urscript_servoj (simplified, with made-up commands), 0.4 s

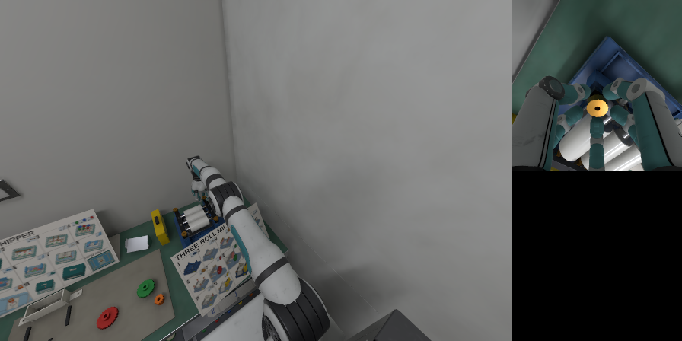R joints 0 73 35 0 73 -166, 809 -3 144, 0 0 -100, -97 24 0, 36, tips 0 -26 146, 24 -8 146, 15 21 146, -15 21 146, -25 -8 146. Torso joints 745. Base. Camera 17 139 906, 67 -44 -60, -55 -83 0
servoj([0.0065, 1.2658, 0.6060, 0.0049, 1.2668, -2.9039])
rq_move(197)
set_thumb([0.000, -0.026, 0.146])
set_index([0.024, -0.008, 0.146])
set_middle([0.015, 0.021, 0.146])
set_ring([-0.015, 0.021, 0.146])
set_little([-0.025, -0.008, 0.146])
set_torso([0.745])
set_base([0.000, 0.000, 0.0000])

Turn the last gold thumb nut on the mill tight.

servoj([0.0061, 1.2679, 0.6036, 0.0021, 1.2682, -2.9153])
rq_move(212)
set_thumb([0.000, -0.020, 0.146])
set_index([0.019, -0.006, 0.146])
set_middle([0.011, 0.016, 0.146])
set_ring([-0.012, 0.016, 0.146])
set_little([-0.019, -0.006, 0.146])
set_base([0.000, 0.000, -0.0001])
